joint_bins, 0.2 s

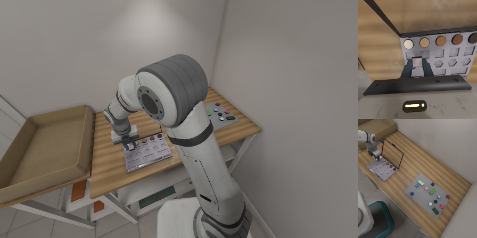R joints -45 23 108 0 48 28, 407 352 855, 0 0 -100, 31 -95 0, 26. Torso joints 372. Base. Camera 6 143 1408, 72 -7 -69, -9 -100 0

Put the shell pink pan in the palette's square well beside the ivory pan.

123 134 124 128 126 133 49 128 128 128 128
